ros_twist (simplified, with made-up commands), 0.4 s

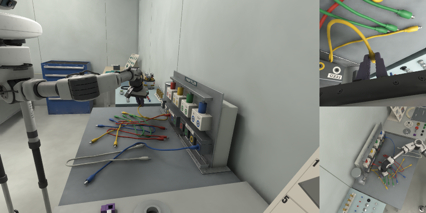R 695 366 890, 10 42 -90, -98 22 0, 13. Base. Camera 926 -680 1240, -10 94 -32, 99 13 5

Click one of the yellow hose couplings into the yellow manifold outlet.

twist: {linear: {x: 0.118, y: -0.034, z: 0.008}, angular: {x: 0.02, y: -0.03, z: -1.13}}
gripper: {position: 0.000}
cmd_vel: {linear: {x: 0.000, y: 0.000}, angular: {z: 0.000}}
